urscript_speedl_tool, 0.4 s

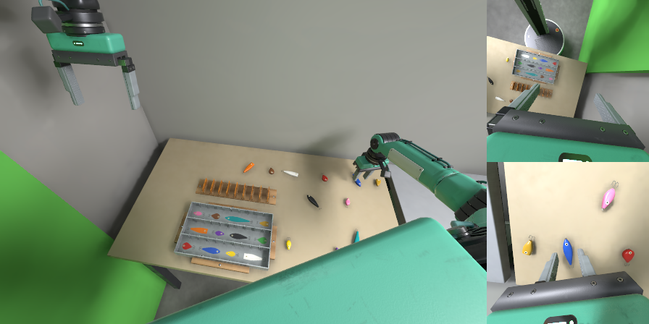R 501 768 547, -1 100 0, -99 -1 -17, 39. L -282 269 384, -5 96 -28, -100 -3 9, 110. Base. Head -19 50. Camera 1648, 0 77 63, 100 0 0

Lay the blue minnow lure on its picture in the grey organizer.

speedl(in_tool([-0.001, 0.002, 0.011, 0.00, 0.00, 0.00]), a=5) # right
rq_move(165) # right
speedl(in_tool([0.000, 0.000, 0.000, 0.00, 0.00, 0.00]), a=5) # left
rq_move(0) # left
set_base([0.000, 0.000, 0.000])
set_head([0.00, 0.00])
